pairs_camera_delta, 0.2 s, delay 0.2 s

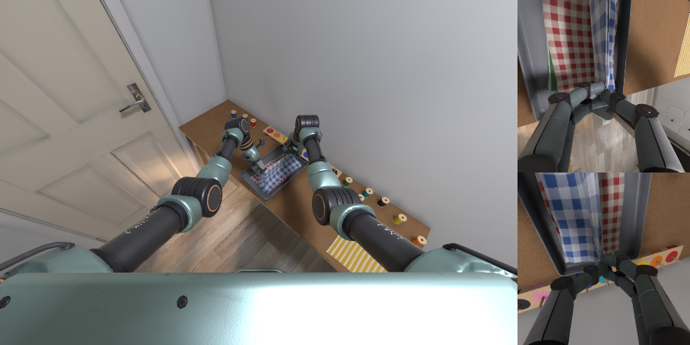R 163 -105 852, -5 29 95, -62 -76 20, 0, tips 0 -3 143, 12 6 145, -12 4 144. L 13 -1 782, 40 70 59, 57 31 -76, 0, tips 0 4 142, 12 -7 145, -12 -5 145. Base. Head 0 56. Camera 744, 0 -56 -83

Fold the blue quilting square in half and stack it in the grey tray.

R: position x=-14 y=-1 z=+27 rotation rx=+4.9 ry=-0.5 rz=+0.9 thumb thumb_x=+0 thumb_y=+17 thumb_z=-10 index index_x=+0 index_y=-16 index_z=-8 middle middle_x=+0 middle_y=-13 middle_z=-6 | L: position x=-14 y=-1 z=+27 rotation rx=+5.9 ry=-3.2 rz=+1.7 thumb thumb_x=+0 thumb_y=-16 thumb_z=-9 index index_x=+0 index_y=+14 index_z=-6 middle middle_x=+0 middle_y=+13 middle_z=-7 | base forward=+0 left=+0 turn_left=+0.0
